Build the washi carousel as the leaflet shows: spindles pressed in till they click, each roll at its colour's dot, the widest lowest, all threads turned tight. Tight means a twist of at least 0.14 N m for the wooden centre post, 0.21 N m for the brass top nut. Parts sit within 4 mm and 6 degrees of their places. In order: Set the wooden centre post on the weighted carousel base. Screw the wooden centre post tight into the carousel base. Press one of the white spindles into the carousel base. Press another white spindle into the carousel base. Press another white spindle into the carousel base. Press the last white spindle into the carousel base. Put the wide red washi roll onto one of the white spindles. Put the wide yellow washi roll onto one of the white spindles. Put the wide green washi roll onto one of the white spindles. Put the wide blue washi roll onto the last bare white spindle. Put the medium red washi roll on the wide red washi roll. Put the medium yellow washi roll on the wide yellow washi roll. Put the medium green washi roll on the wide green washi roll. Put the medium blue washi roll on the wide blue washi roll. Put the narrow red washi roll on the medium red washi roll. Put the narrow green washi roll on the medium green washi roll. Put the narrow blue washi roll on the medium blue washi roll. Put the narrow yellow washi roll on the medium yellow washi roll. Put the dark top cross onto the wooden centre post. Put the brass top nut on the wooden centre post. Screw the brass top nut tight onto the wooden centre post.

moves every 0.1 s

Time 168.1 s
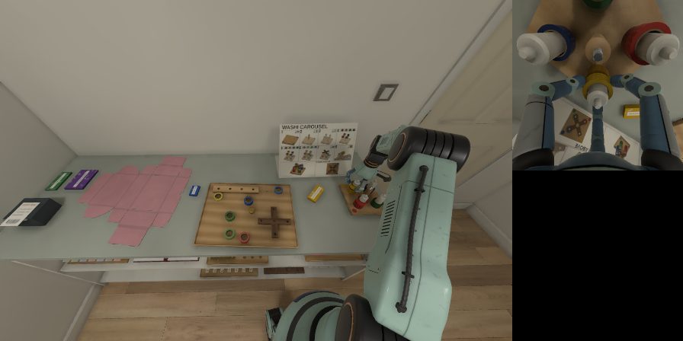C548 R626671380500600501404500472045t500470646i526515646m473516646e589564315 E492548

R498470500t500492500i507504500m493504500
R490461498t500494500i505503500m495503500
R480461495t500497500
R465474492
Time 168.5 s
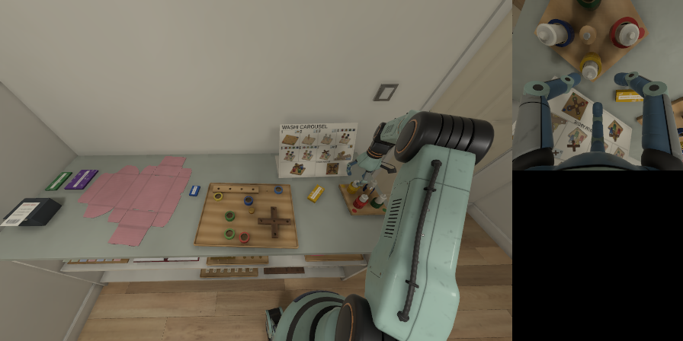C547 R620656378500600502404501472058t500463646i531518646m468519646e585553311 E492548

R452490489499501500500
R446500488
R448505488499501500500
R447507488
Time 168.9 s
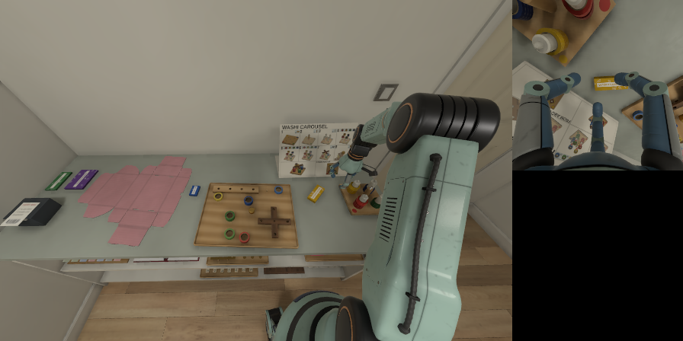C548 R596656373501600501404501474058t500463646i532518646m468519646e573542308 E492548

R447506488500501501500
R447506488500502501500
R448507488
R447507488500501501500
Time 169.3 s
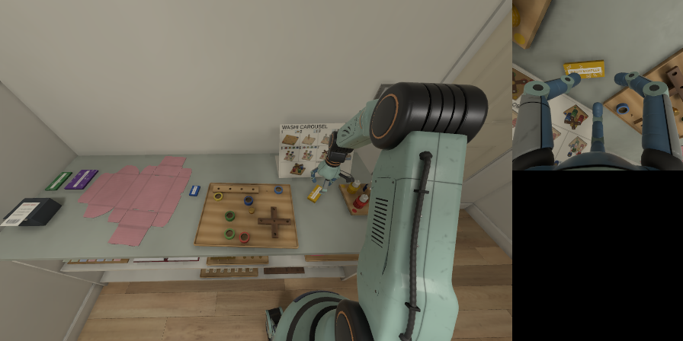C548 R573659368501600501403501476058t500463646i532518646m468519646e562537306 E492548

R446506488500501501500
R447506488500502500500
R447507488
R448507488499501501500
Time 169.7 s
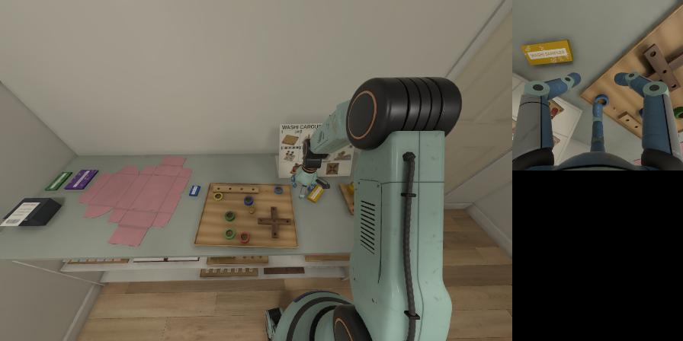C548 R552662363501600501403501478058t500463646i532518646m468519646e550535304 E492548

R448507488499501501500
R447507488500502501500
R448506488
R448506488500501501500
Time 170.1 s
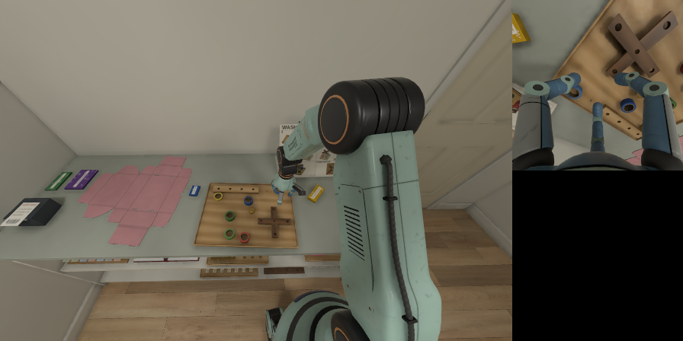C548 R526665357500600501402501480058t500463646i532518646m468519646e539535303 E492548

R448507488
R447507488500501501500
R448507488500502501500
R448507488
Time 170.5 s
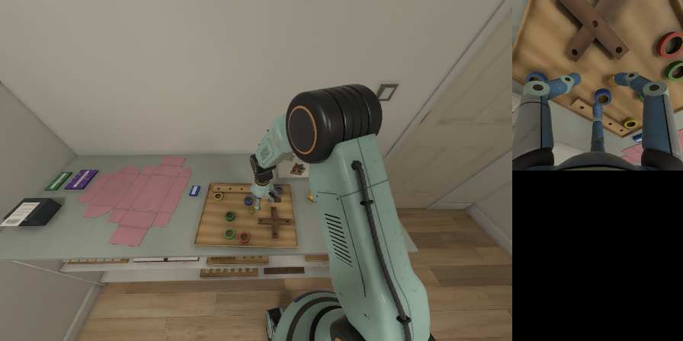C548 R502668352500600501402500482058t500463646i532518646m468519646e526537302 E492548

R448507489500501500500
R448507489
R448508488500501501500
R453509489
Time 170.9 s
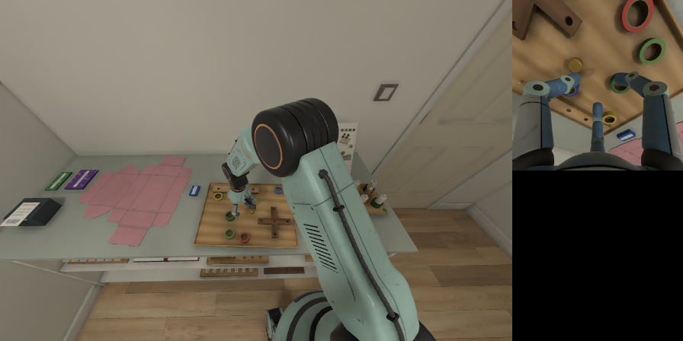C548 R479672347500600501401501484058t500463646i532518646m468519646e513542301 E492548

R458510490
R470512493
R482513496
R492508499500501501500
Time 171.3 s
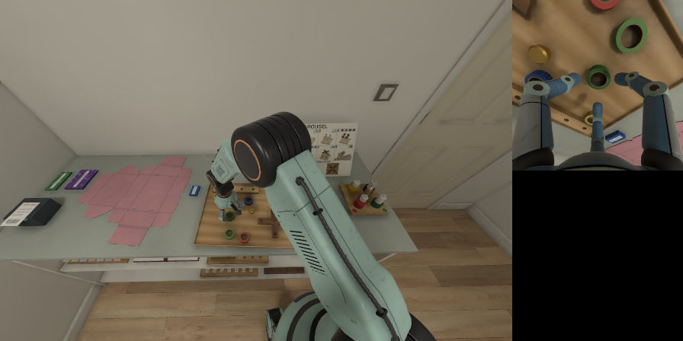C548 R468677344500600501401500484058t500463646i532518646m468519646e505548301 E492548

R498502499
hold
hold
R501507501
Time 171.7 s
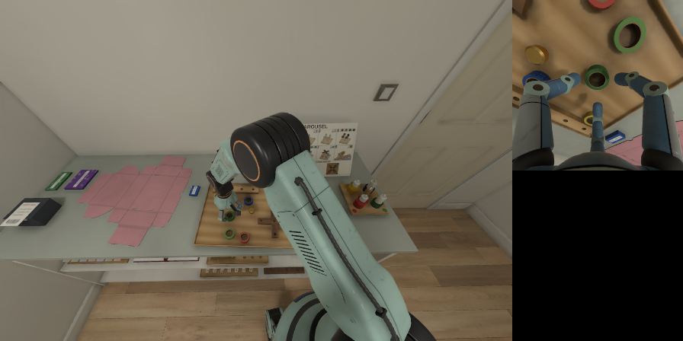C547 R467677344500600501401500485058t500463646i532518646m468519646e504548301 E492548

R501514501
R500516500
R500515500
R500514500
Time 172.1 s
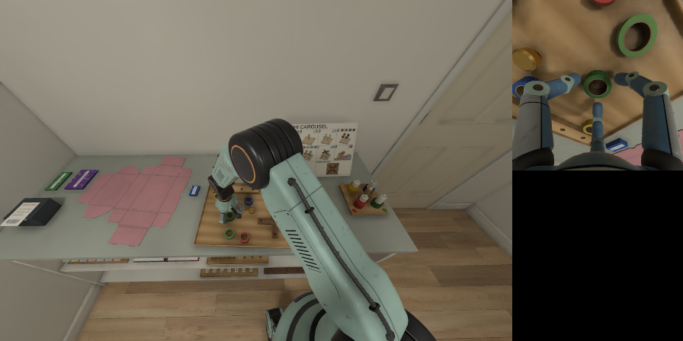C548 R468684344500600501401500485058t500463646i532518646m468519646e503552303 E492548

R500512500
R500506500
R500502500
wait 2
Rt500504500i496498500m504498500
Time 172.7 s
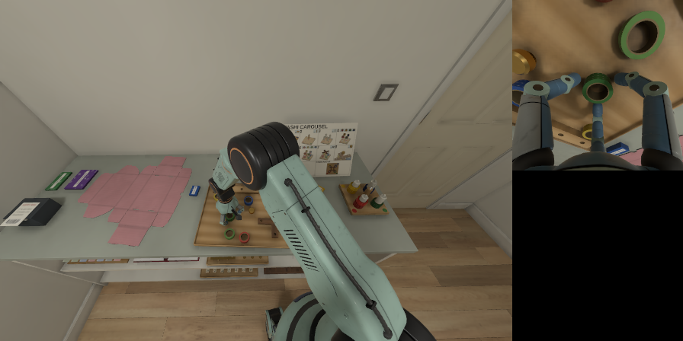C548 R467686344499600501401500485058t500463646i532518646m468519646e502555304 E492548

hold
Rt500504500i496498500
Rt500504500i496498500m503498500
Rt500504500i496498500m503498500
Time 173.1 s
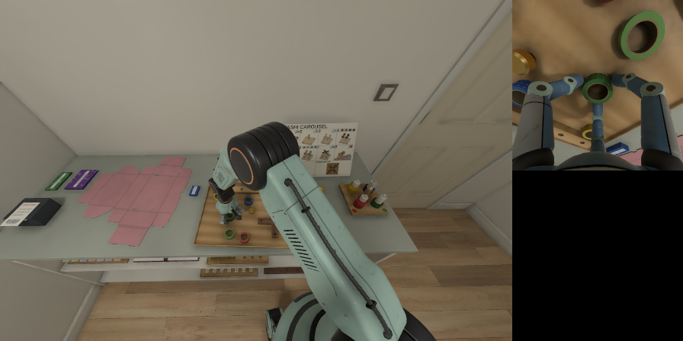C548 R467686344499600501401500485048t500468646i527516646m472517646e502555304 E492548

Rt500504500i496498500m503498500
Rt500504500i496497500m503498500
Rt500504500i496497500m503498500
Rt500502499i498498499m502499499
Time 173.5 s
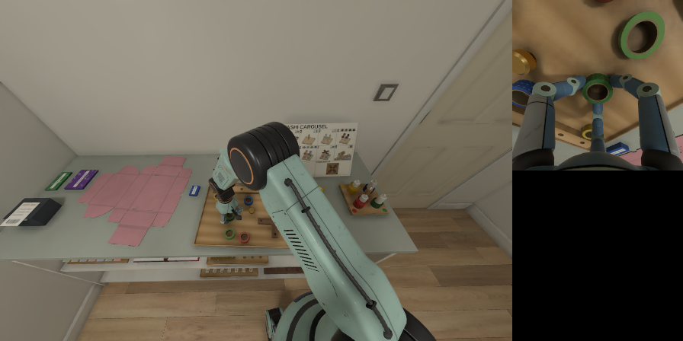C548 R467686344499600501401500485042t500472647i524514647m474515647e502555304 E492548

Rt500506497i492495496m508495497
Rt500511495i486491493m514492494
Rt500513495i484490492m516491493
R500494500i485491494
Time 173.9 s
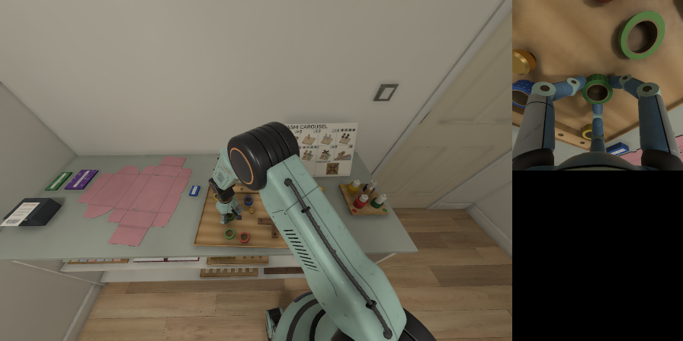C548 R467686344500600501401500485039t500473646i523514646m475514646e502555304 E492548

R500484500t500512496
R507474500
R519467502500501500500i485491493m515491494
R533469503499503500500
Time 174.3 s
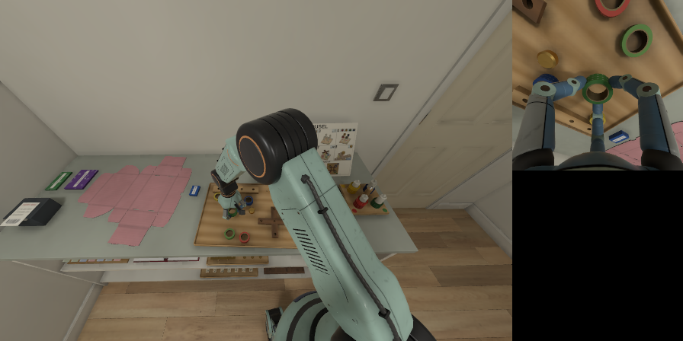C548 R471676344499600501401499485039t500473646i523514646m476514646e507546301 E492548

R544479504499504500500
R550487504500505500500
R551492504500506499500
R552493504500507499500
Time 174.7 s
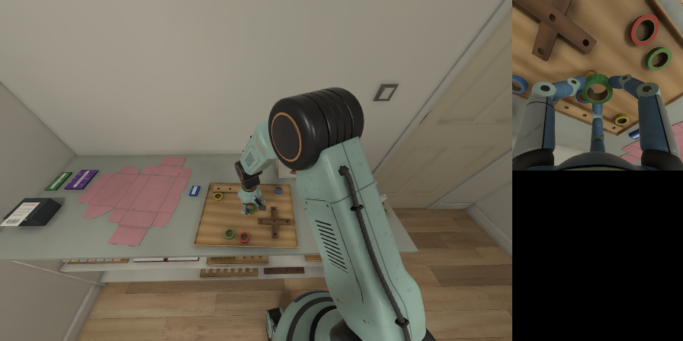C548 R492669346499600501400499493039t500473646i523514646m475514646e519538300 E492548

R553494504499507499500
R553494504499508499500
R552495504500508499500
R552494505500509500500
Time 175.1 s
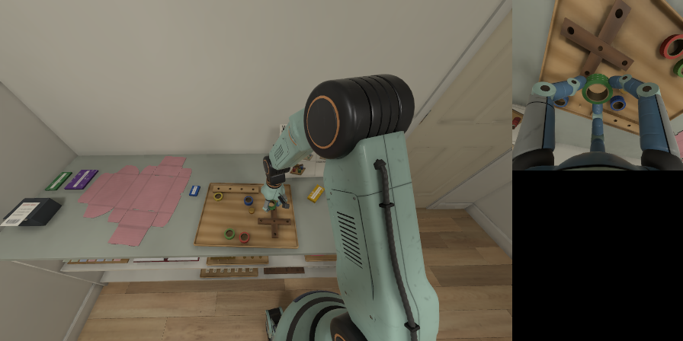C548 R518666348499600501400499506039t500473646i523514646m475514646e532533300 E492548

R551494504500509500500
R553494504500509499500
R553494504500509499500
R551494505500509499500
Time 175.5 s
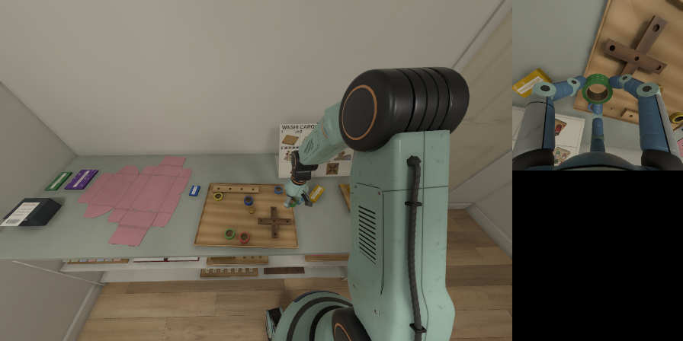C548 R539664350499600501402499518039t500473646i523514646m475514646e544530299 E492548

R551495505500509499500
R552495504500510499500
R552494504500510499500
R553494505500510499500
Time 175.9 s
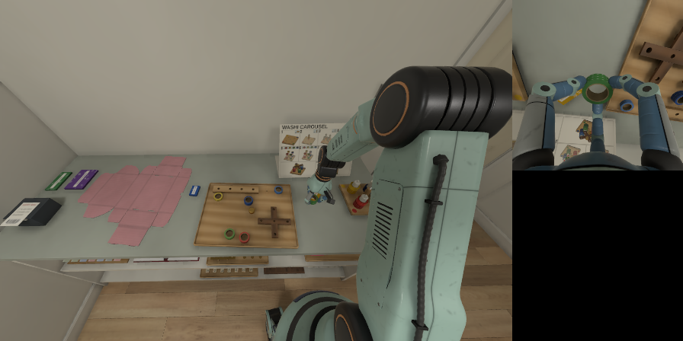C548 R565661352499600501406499534039t500473646i523514646m475514646e555530299 E492548

R553495505500509499500
R552495505500509499500
R552494504500509499500
R553494504500509499500
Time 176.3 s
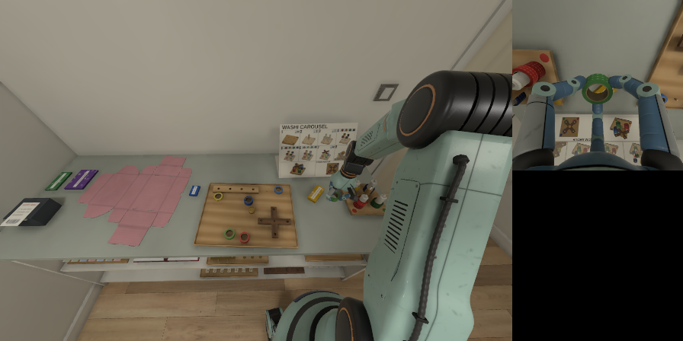C548 R585659354500600501411499545039t500473646i523514646m475514646e566531299 E492548

R551495504500509500500
R552495504500509500500
R553494505500508499500
R552495505500508499500
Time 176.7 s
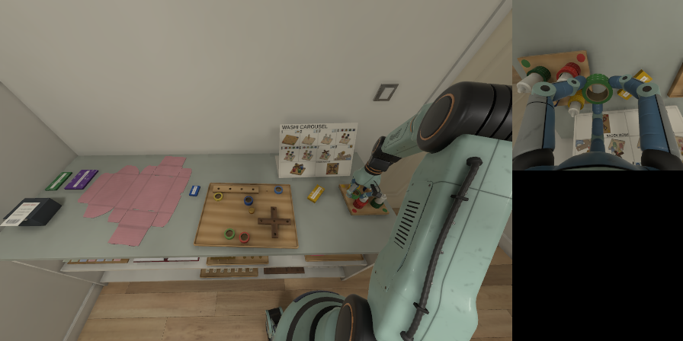C548 R611656356499600501418499558039t500473646i523514646m475514646e577535299 E492548

R553495504500507499500
R553495504500507499500
R551496504500506499500
R550499504500505499500
